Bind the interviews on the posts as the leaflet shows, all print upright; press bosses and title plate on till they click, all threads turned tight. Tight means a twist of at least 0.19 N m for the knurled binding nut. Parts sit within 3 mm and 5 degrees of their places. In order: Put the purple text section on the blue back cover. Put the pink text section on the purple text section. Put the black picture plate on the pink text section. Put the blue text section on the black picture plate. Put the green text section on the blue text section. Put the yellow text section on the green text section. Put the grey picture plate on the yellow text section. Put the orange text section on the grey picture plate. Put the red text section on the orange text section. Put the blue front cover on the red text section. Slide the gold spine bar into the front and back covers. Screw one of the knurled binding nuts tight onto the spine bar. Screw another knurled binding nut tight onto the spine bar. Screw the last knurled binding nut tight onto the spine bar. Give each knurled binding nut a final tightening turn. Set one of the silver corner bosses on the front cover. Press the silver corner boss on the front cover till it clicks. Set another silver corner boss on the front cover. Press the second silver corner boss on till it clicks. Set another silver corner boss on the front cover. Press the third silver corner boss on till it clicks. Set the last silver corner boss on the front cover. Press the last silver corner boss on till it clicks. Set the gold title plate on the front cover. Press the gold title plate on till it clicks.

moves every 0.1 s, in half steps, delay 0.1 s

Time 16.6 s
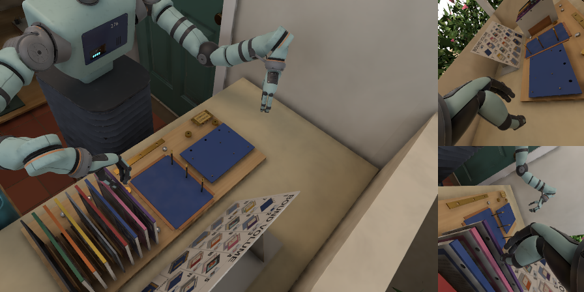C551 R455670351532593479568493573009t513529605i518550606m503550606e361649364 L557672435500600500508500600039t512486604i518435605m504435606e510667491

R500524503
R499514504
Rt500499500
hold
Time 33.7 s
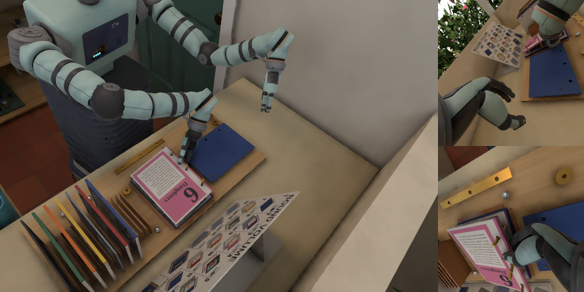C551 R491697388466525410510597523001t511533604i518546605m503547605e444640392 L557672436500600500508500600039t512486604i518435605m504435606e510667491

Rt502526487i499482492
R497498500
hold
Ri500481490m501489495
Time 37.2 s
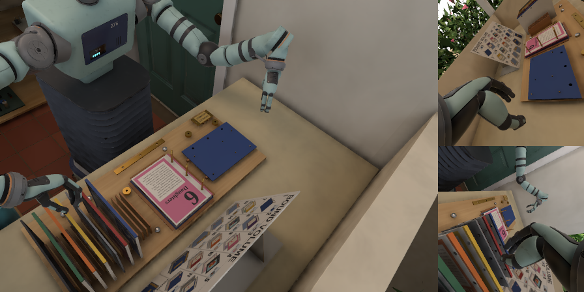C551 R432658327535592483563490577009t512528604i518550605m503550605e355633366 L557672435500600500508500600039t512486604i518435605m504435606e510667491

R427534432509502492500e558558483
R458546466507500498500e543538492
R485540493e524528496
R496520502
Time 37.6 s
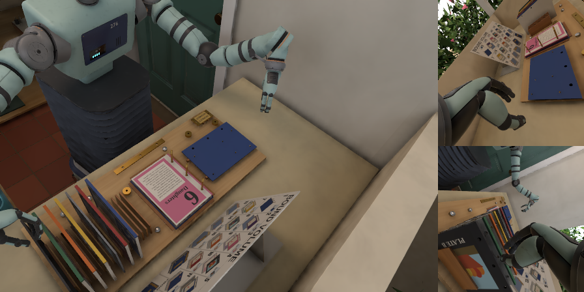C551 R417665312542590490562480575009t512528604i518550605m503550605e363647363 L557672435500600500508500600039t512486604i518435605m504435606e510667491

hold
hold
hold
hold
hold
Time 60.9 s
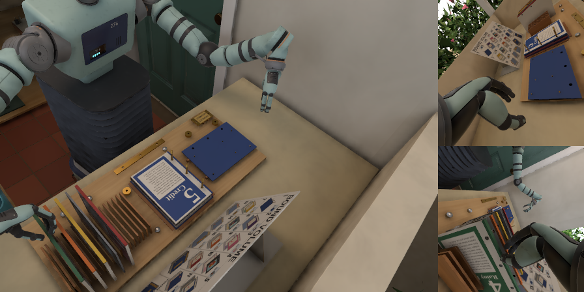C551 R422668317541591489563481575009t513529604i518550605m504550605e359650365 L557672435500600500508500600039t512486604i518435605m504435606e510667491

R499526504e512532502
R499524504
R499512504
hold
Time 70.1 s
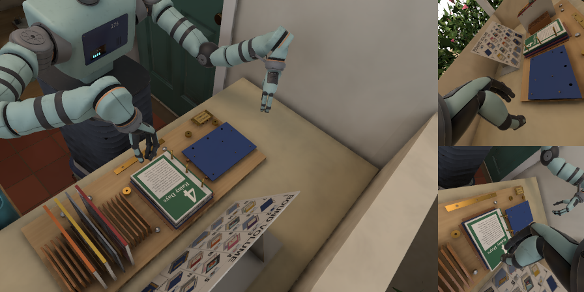C551 R467661364508589456561531573009t512529605i517550605m504550605e385628362 L557672435500600500508500600039t512486604i518435605m504435606e510667491

R406490407526504475500
R406498407521502481500
R407502408520502482500
R414506416517502483500
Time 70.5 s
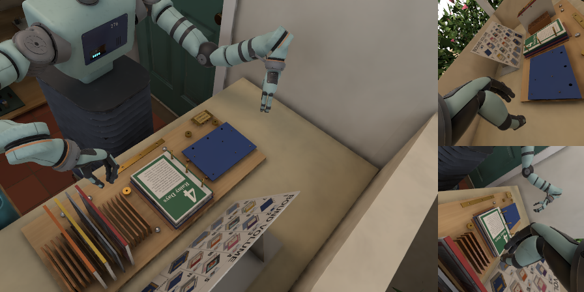C551 R447659343526593474566503575009t512529605i517550605m504550605e359627366 L557672435500600500508500600039t512486604i518435605m504435606e510667491

R433512434511500486500e482522503
R445518450510500490500e496558492
R457528462508502494500e500572490 Le503500497
R474538478505502497500e504562493
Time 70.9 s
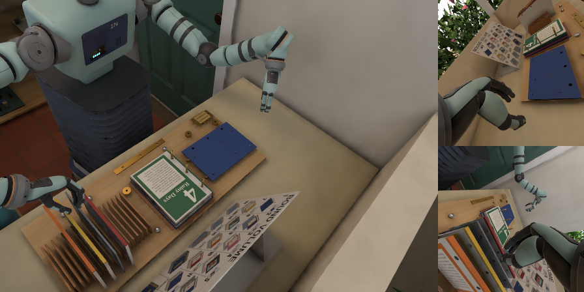C551 R433663329535592483566489575009t512529605i517550605m504550605e353631367 L557673435500600500508500600039t512486604i518435605m504435606e510667491

R488534495e503538497
Re505522497
hold
hold
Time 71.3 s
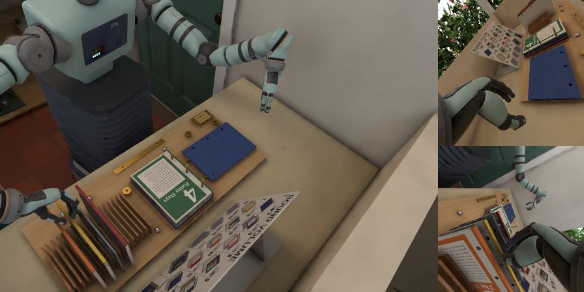C551 R431668327536592484566487574009t512529605i517550605m504550605e352639367 L557672435500600500508500600039t512486604i518435605m504435606e509667490

R500498503
hold
hold
hold
hold
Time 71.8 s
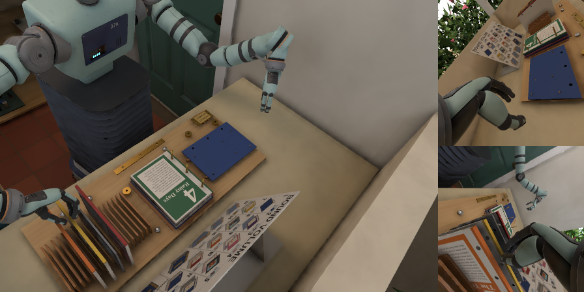C551 R431668327536592484566487574009t512529605i517550605m504550605e352640367 L557672435500600500508500600039t512486604i518435605m504435606e509667490

R499496507
R501496508
R501496506
hold
hold
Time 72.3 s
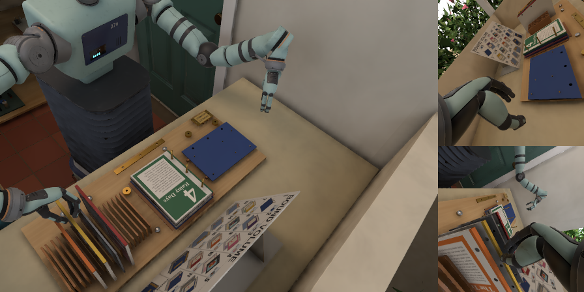C551 R431668327536592484566487574009t512529605i517550605m504550605e352639367 L557672435500600500508500600039t512486604i518435605m504435606e509667490

R499508504
R499522504498498499500e508536496
R499526502e510546498
R499524502e508538499
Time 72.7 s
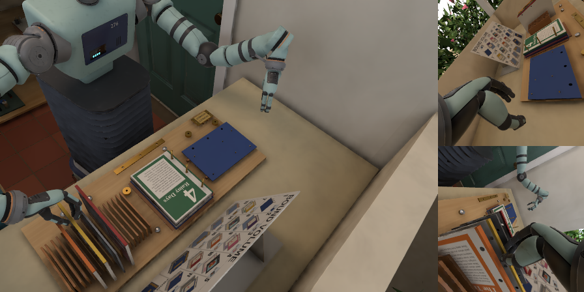C551 R431672327537592484565487575009t512529605i517550605m504550605e352643367 L557672435500600500508500600039t512486604i518435605m504435606e509667490

R499514504e506522499
Re507512498
Rt502497500
hold
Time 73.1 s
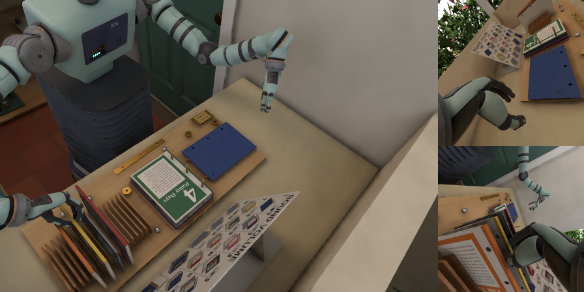C551 R431674327537592484565487575006t511531604i517550605m504550605e353647367 L557672435500600500508500600039t512486604i518435605m504435606e509667491

Rt502501500i501498500m500498500
Rt501497501i501496500m500496500
Rm500501500
Rt501499501i500499500m499500500
Rt502510497i499494498m500498499
Rt503521491i499488494m500493497
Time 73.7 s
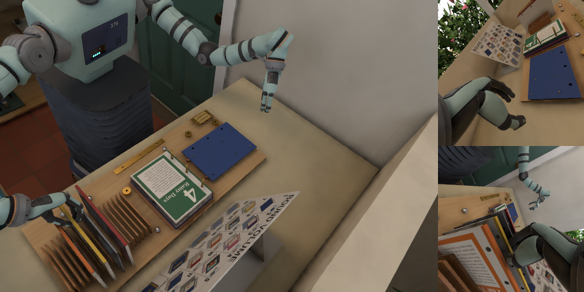C551 R431674327537592484565487575005t512531604i518548606m504549605e353648367 L557672435500600500508500600039t512486604i518435605m504435606e509667491

R499494502499502502500t504527486i499483491m501491495
R501474506495504506500t504525487
R501448508492506509500i499482491m501490495
R499416507493504505500t504522489i503484493m500492496
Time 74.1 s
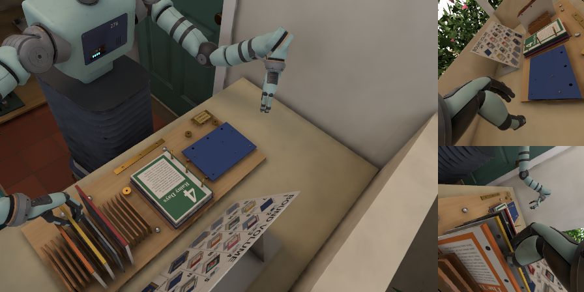C551 R431673327534592482567490574001t512534603i513547604m504548604e352646367 L557672435500600500508500600039t512486604i518435605m504435606e509667490

R498392506t503518492i502487495m500493498
R499382504500500500500t502521490i498486494m500492497
R502384507499500502500t501524488i496484493m500491496
R512394517492500506500t502525487i499483492m500490495
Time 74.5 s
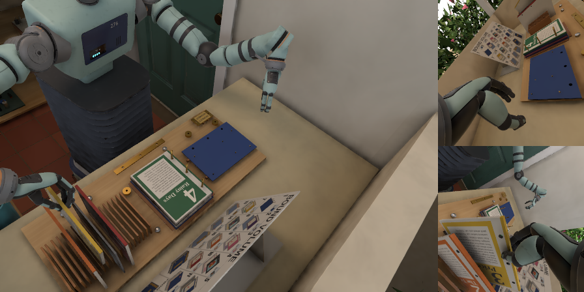C551 R431652328531593479568493573002t513533604i518547605m504548605e355635366 L557672435500600500508500600039t512486604i518435605m504435606e509667491

R524410530484500513500
R543448548477500522500
R558486561467500530500
R562504566463500532500
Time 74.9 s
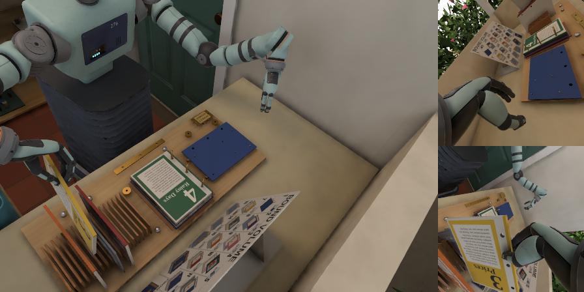C551 R437634333521593469568509573001t513533603i514547605m503546605e363628364 L557672435500600500508500600039t512486604i518435605m504435606e509667491

R563510568463500532500i503482492m501493497
R562514566463500532500
R562518566465500530500
R562524566466500532500
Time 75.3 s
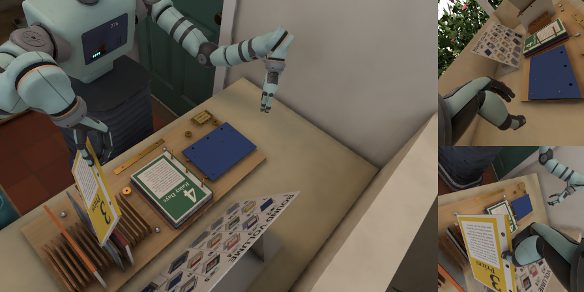C551 R450637346498582443561546565001t514534604i515547605m504546605e377625362 L557672435500600500508500600039t512486604i518435605m504435606e509667490

R561530568465500533500t500525487m500493496
R561544568465498533500
R562560566465498533500
R560570565466500532500
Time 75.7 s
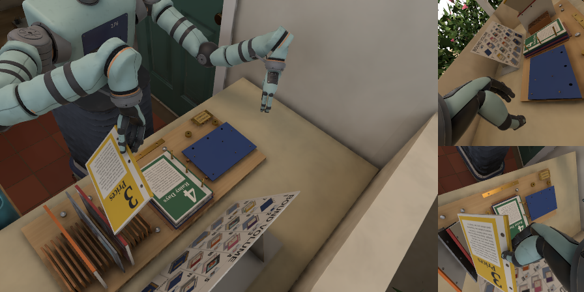C551 R463645360480561423545575548001t514533604i515547605m504546605e397621364 L557672435500600500508500600039t512486604i518435605m504435606e509667490

R559572564466500532500e618494548
R559574564465500533500e618488564
R557574563463498532500e621500579
R556576564465498533500t499526486i501482491e624520597
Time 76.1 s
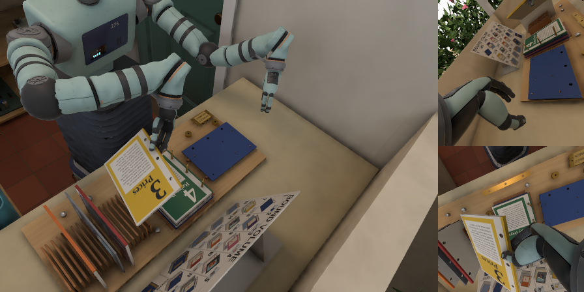C551 R477661373467531411523594524001t514533604i515547605m504546604e423619375 L557672435500600500508500600039t512486604i518435605m504435606e509667490

R556578561466500532500e616536611
R546574551471500526500e593552605
R534566538481498520500t499526486i498486493e563564583
R517552524491498511500t501527486i497489495
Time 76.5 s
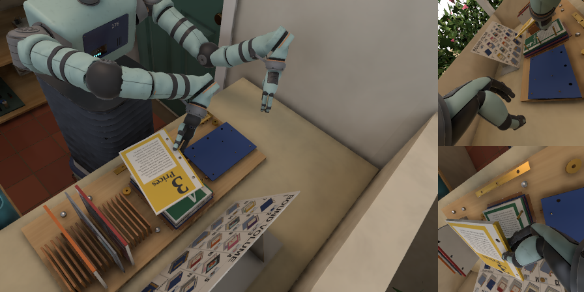C551 R489677385463497407500600497001t511532604i520545604m504548605e447625398 L558673436500600500508500600039t512486604i518435605m504435606e509667490

R502538510497498503500
R496520499t503526486m500489495
hold
R496498502t504526487i499487494
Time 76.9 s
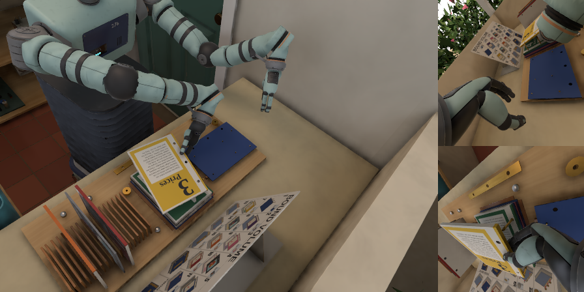C551 R491685388464491407495600492002t509533603i518546604m504548605e451633405 L557672436500600500508500600039t512486604i518435605m504435606e509667490

hold
hold
Rt505526486i496489495
hold
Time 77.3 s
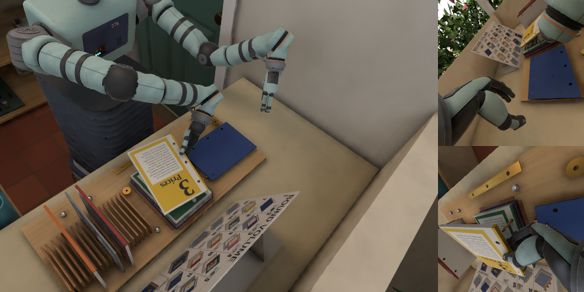C551 R491686389464491407495600493001t510533604i521545604m504548605e451633405 L557672436500600500508500600039t512486604i518435605m504435606e509667490

hold
R496496499t506526486i499486494
R495496496
hold
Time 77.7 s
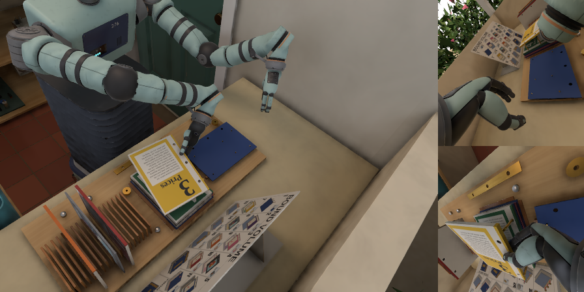C551 R491686388464492407495600493002t509533603i516546604m504548605e451633404 L557672436500600500508500600039t512486604i518435605m504435606e509667490

hold
R496488502
R496480502
R497482500
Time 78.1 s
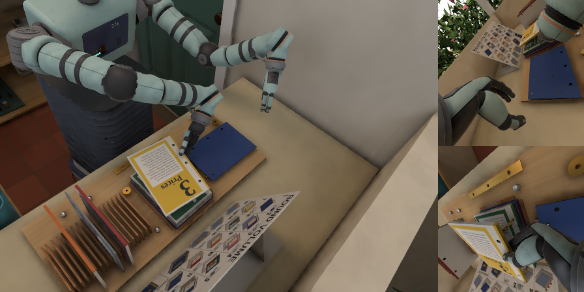C551 R491685388464492407495600493002t510533603i516546605m504548605e451632404 L557673436500600500508500600039t512486604i518435605m504435606e509667490

Ri500484492m500491495
hold
Rt506527486i499485493
Ri496490496
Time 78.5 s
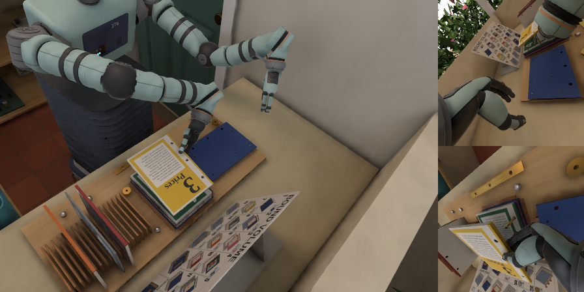C551 R491683388464492407495600493001t511533604i521545604m504548605e451631404 L557672436500600500508500600039t512486604i518435605m504435606e509667490

hold
hold
R497500500495500496500t506526486i497486494
R496504502493498489500
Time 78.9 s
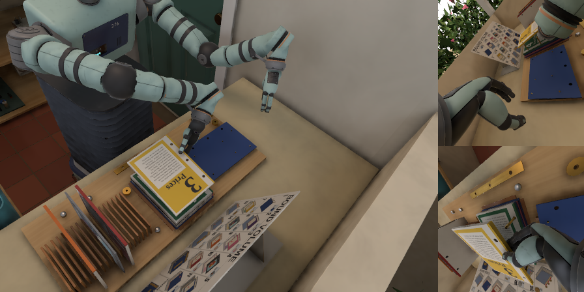C551 R491683388464492407495600493002t511533603i519547605m504548604e451631404 L557672436500600500508500600039t512486604i518435605m504435606e509667490

R496506502491496485500
R497504500493498486500
R497500500495498493500
hold
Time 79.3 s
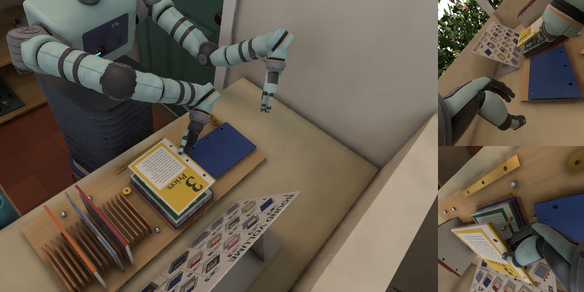C551 R491685388465490407504599488002t511533604i520546605m504548604e450631403 L557672436500600500508500600039t512486604i518435605m504435606e509667490

R496496502498500499500
Rt507527486i496486493
R497496500
hold
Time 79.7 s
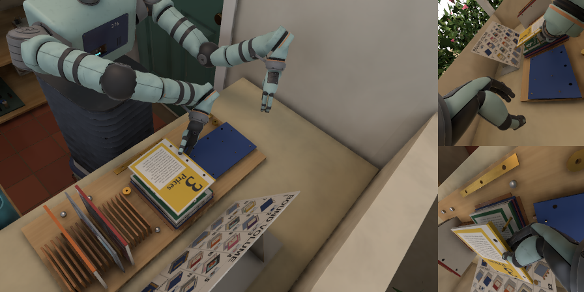C551 R491685388465490407505599487002t512533604i519547605m504548604e450631403 L557672436500600500508500600039t512486604i518435605m504435606e509667490

R497498500i501483492m500492497
R497506500497504497500i503481491
R499514502495508493500
R499516502t501526486i499482492
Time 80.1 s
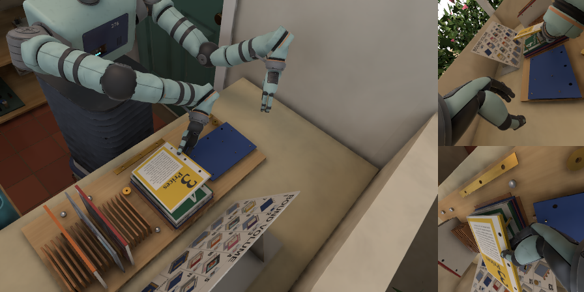C551 R491686388464489407506599486001t516534604i517548605m504546604e451632404 L557672436500600500508500600039t512486604i518435605m504435606e509667490

R497516500500502497500
R497516500509500495500
R496516502522500489500t504528485i500487494
R496520502533500485500i500490495m500496498
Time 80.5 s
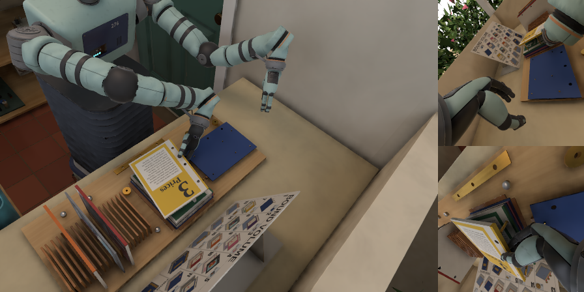C551 R491690388461492408509599488002t513530605i517543604m504545604e451634403 L557672436500600500508500600039t512486604i518435605m504435606e509667490

R497522500538500485500i499489494m500496498
R497524500536500485500
R497524497529500487500i499495497e473524460
R497522495518500494500
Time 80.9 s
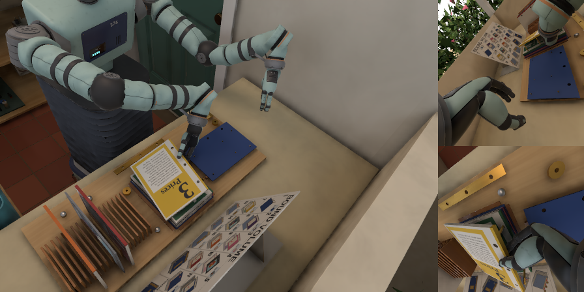C551 R491692389462519409521597512005t510519606i517534599m504540601e445634394 L557672436500600500508500600039t512486604i518435605m504435606e509667491

hold
hold
R495510493492502506500
R495502493480502512500
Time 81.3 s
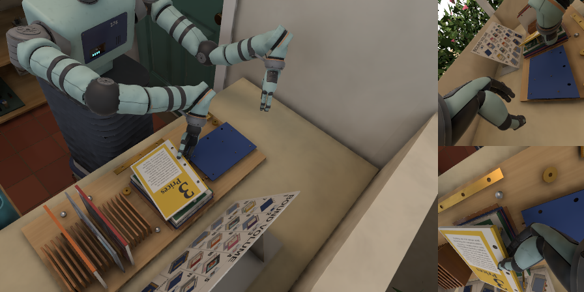C551 R491693389463525411523596518006t510516606i517531598m504539601e443635391 L557672436500600500508500600039t512486604i518435605m504435606e509667490

R497492495473500514500
R497484495470500514500
R497478497470500514500t505535485i501493497
R497474500473500514500t504530487i501488493m500496498
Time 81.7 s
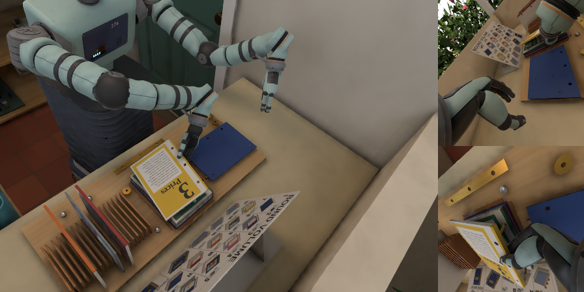C551 R491690388461504408514599499001t512527605i516540602m504542602e448634398 L558673436500600500508500600039t512486604i518435605m504435606e510667490

R495480503482500509500i501485491
R495490503i501484490
hold
hold
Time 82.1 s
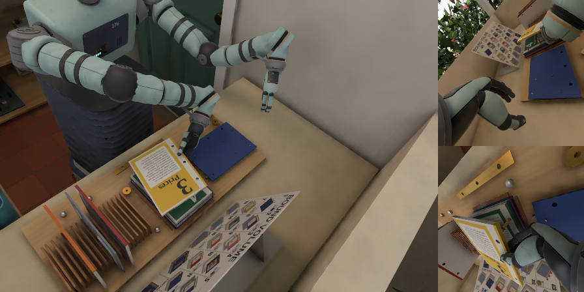C551 R491687388461490408507599486001t512529605i517542602m504543603e451632403 L557672436500600500508500600039t512486604i518435605m504435606e509667490

hold
hold
R496498502497492503500t502528487i498485492m500493496
R495498503496486505500
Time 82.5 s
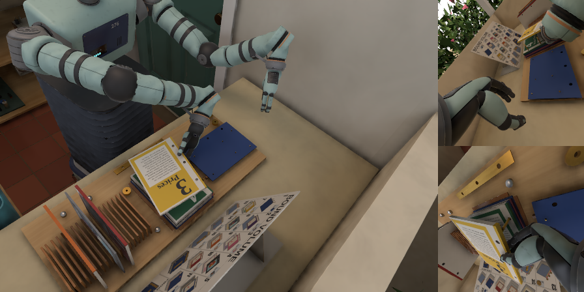C551 R491687387461490408507599486001t512528605i518541602m504543603e451632403 L557672435500600500508500600039t512486604i518435605m504435606e509667490

R495500503495484506500
R495500503495482506500
R493500502496482507500
R493500502496484507500t502527488i498484491m502493496
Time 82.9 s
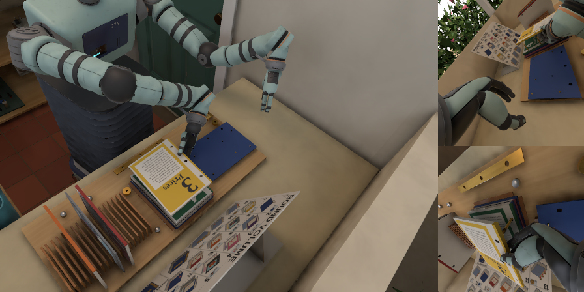C551 R491687388473485405505598483001t512528605i518541603m502543602e450632402 L557672436500600500508500600039t512486604i518435605m504435606e509667490

R496498502496490505500
hold
hold
hold
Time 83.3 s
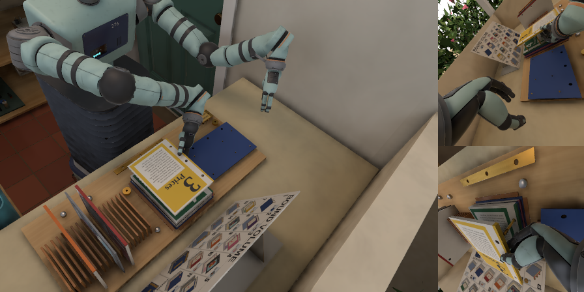C551 R491687388482483403503598482001t512528605i518541602m503543602e449632401 L557672436500600500508500600039t512486604i518435605m504435606e509667490

R496508502499500504500
R496516502501502508500t501527488i498484490
R496518502505502504500
R497516500511500499500
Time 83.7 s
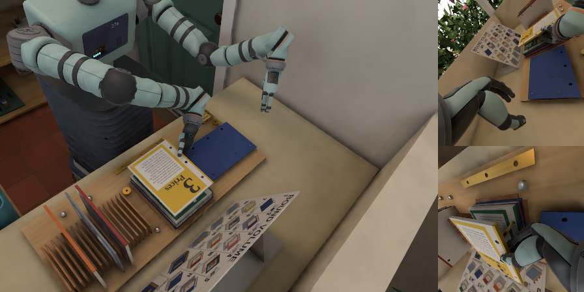C551 R491690388481483403500598482001t512528605i518541602m503543602e450634402 L557672436500600500508500600039t512486604i518435605m504435606e509667490

R496516502528498494500
R494512501542498490500
R496506499543500489500
R496504499535500490500i499483490e467520458
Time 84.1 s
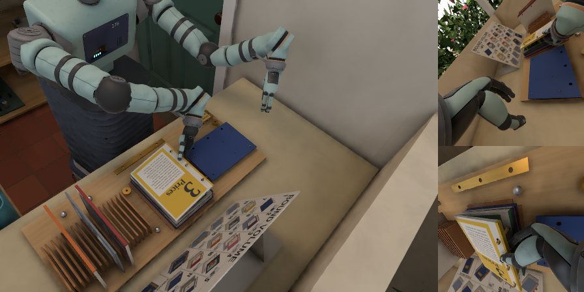C551 R491694388482503402504600502001t512528605i518541602m504541602e446636395 L558673436500600500508500600039t512486604i518435605m504435606e509667490

R494502498519500495500
hold
R497498497
hold
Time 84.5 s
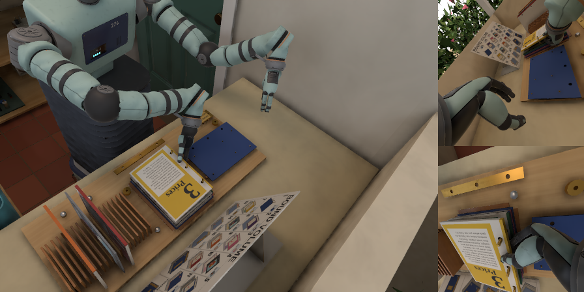C551 R491695389482519403508598518001t511528605i517541603m503542602e442638390 L557672436500600500508500600039t512486604i518435605m504435606e509667491

R497498497501500498500t501521492i500486492m501495497
Rt500507498i500495498m500498499
Rt500499500i500501500m500501500
Rt500499500m500502500
